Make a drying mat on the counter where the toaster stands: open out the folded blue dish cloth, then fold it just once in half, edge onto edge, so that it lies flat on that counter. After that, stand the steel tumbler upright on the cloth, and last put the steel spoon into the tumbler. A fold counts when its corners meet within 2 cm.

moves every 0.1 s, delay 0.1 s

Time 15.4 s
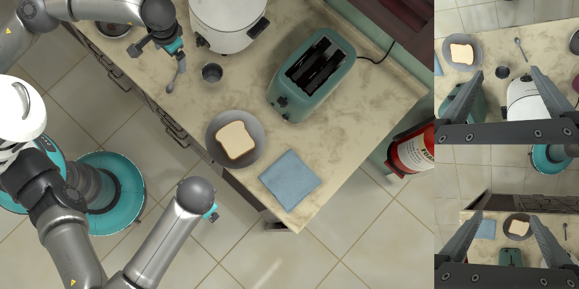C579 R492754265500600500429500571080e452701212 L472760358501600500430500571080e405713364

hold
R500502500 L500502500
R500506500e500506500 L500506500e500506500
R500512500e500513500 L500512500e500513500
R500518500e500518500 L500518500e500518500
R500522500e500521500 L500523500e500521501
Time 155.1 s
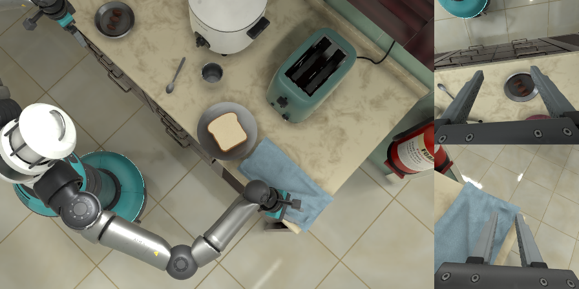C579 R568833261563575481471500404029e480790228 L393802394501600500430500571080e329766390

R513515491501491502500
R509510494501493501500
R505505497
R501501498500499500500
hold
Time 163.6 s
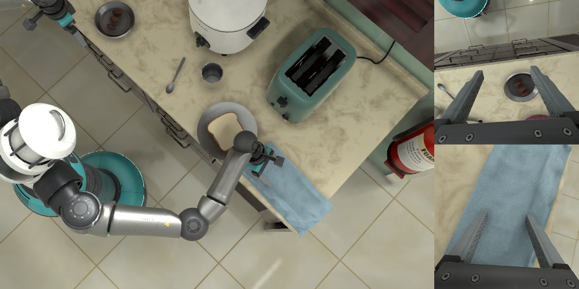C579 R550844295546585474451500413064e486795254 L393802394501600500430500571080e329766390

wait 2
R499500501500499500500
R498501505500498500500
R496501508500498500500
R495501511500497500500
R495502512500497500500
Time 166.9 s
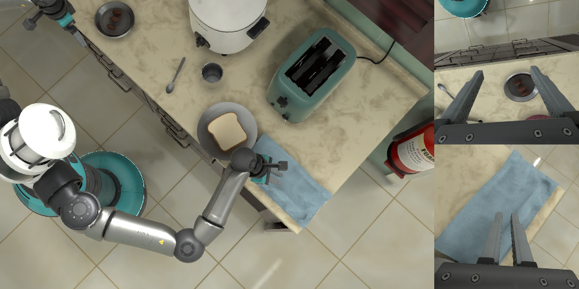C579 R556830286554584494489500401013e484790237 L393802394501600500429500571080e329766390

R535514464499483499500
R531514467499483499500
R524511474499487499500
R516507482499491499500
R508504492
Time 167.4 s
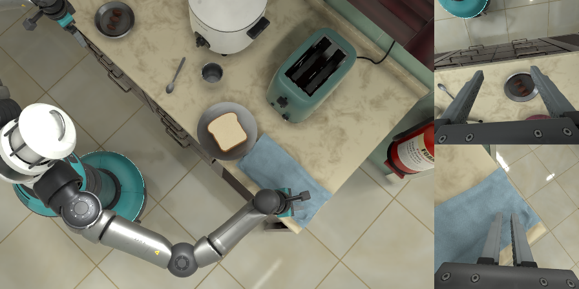C579 R571836271556583507515498401013e481791230 L393802394501600500430500571080e329766390

hold
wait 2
R500500500
hold
R501505499500500501500
R502511498500500502500
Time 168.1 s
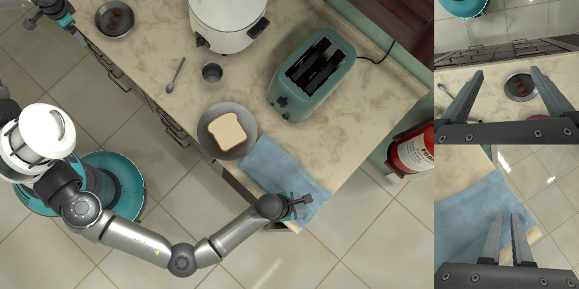C579 R571837270556583507515498401013e481791230 L393802394501600500430500571080e329766390

R503513498500500503500
R503512498
R502508499500500501500
hold
hold
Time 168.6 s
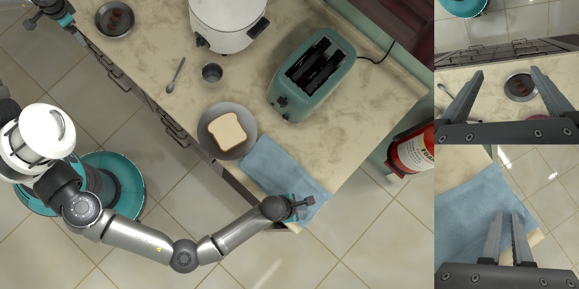C579 R573842269553585507515498401013e482793233 L393802394501600500430500571080e329766390

hold
R500500500
R500502500
R500504500
R500504500
R500504500
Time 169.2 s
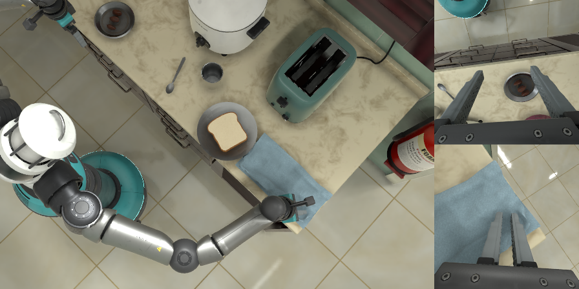C579 R573843269553585507515498401013e482793233 L393802394501600500429500571080e329766390

R500504500
R500500500
hold
hold
hold
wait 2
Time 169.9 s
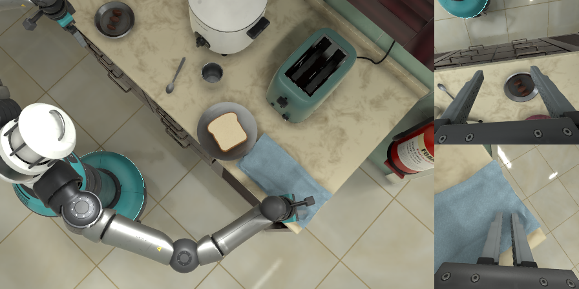C579 R573844269553585507515498401013e482793233 L393802394501600500429500571080e329766390

hold
R500501499
R500501497
R500501495500499501510
R501501494
R501501494500500500515
R501501495
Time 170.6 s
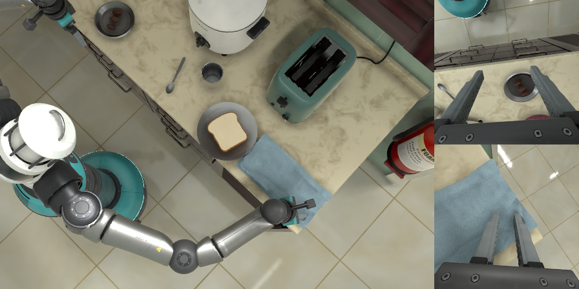C579 R573844267552585507516499401032e482793232 L393802394501600500430500571080e329766390

R501501495500500500510
R501501494
R501501495500500500511
R501501496
hold
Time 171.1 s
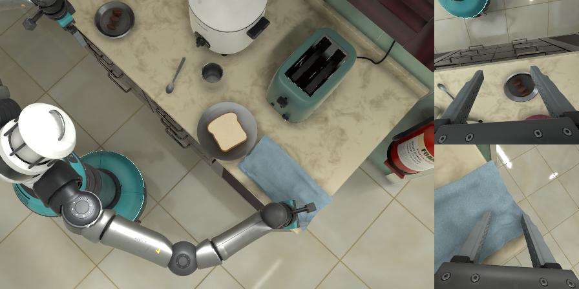C579 R573843265553585508516499401052e481793231 L392802394501600500430500571080e329766390

hold
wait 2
R500494500
R499487501500501500500
R498483504501504500500
R496483508501507499500
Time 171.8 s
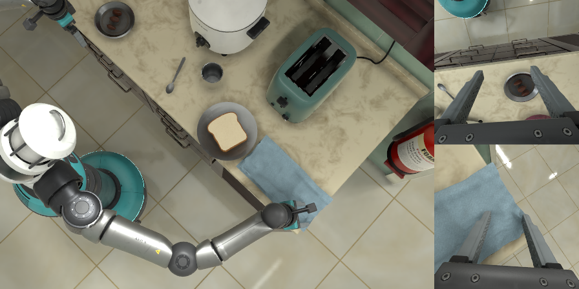C579 R573841265553585507516499401052e481792231 L393802394501600500430500571080e329766390

R494485513500510498500
R492487515500512498500
R492489513501511498500
R495493509501508498500
R498496504
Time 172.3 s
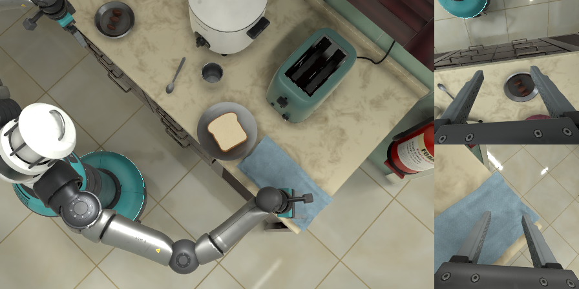C579 R569833271556583498497500400052e482791233 L393802394501600500430500571080e329766390

R499499502500501500500
hold
R500500500
R500501499500500500461
R502503497499498499500
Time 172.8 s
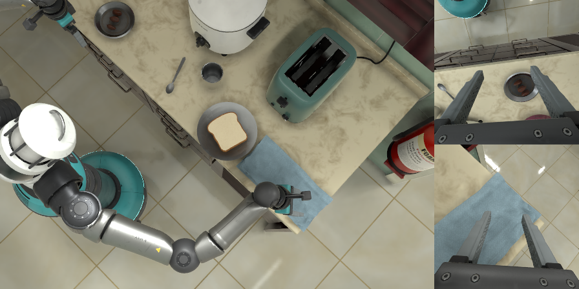C579 R569832272556583497494500400051e482791233 L393802394501600500430500571080e329766390

R504507494499495498500
R507511491498492497500
R508513489498490496500
R507511490498491497500
R505508492499494498500
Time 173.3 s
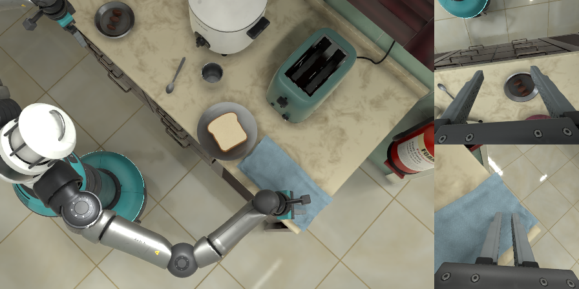C579 R572837268560580502506497400013e480792228 L393802394501600500430500571080e329766390

R503504496
R501501499500499499500
hold
hold
R499504500
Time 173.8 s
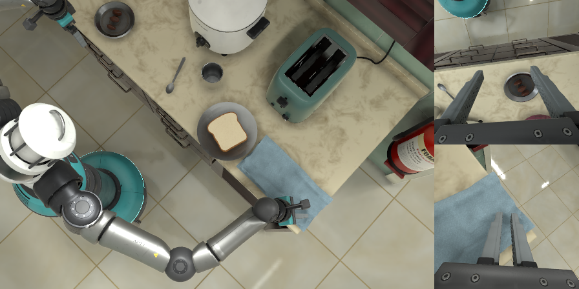C579 R573839266562579504511497401013e480792227 L393802394501600500429500571080e329766390

R498507500
R497508499
R497508499
hold
R500502500
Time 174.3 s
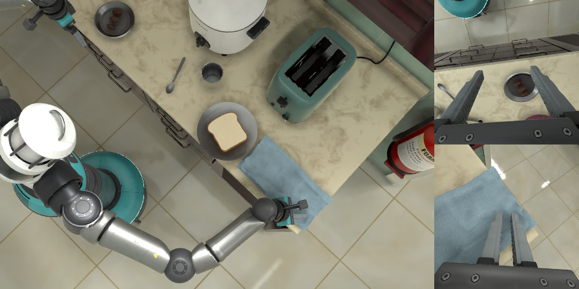C579 R572842266562579504511496401013e479792226 L393802394501600500430500571080e329766390

hold
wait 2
R500501500
R500503500
R500504500
R500505500
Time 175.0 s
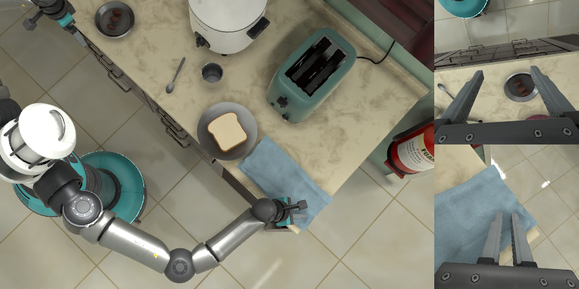C579 R572843266562579504511497401013e479793227 L393802394501600500430500571080e329766390

R500504500
R500500500
hold
hold
hold
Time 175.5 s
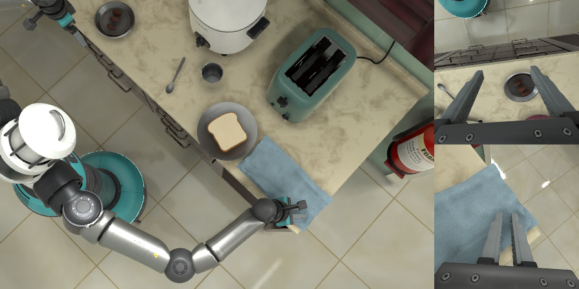C579 R572843266562579504510497401013e479793227 L393802394501600500429500571080e329766390

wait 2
R500501500
hold
R500501498
R500501496500500500509
R500501494
R500502494500500501513
R500502494
R501502495499500500509
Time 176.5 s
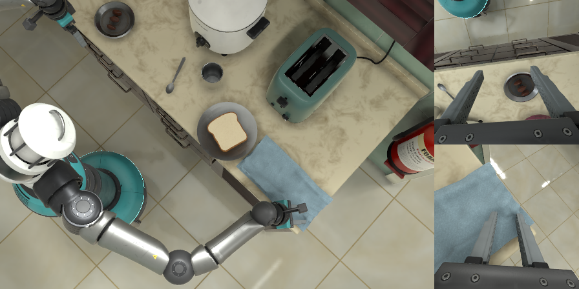C579 R572843264561579504510497401032e479792225 L392802394501600500430500571080e329766390

R501502494
R500502495500500501509
R500502494
R501502495499500500510
R501502496499500500500
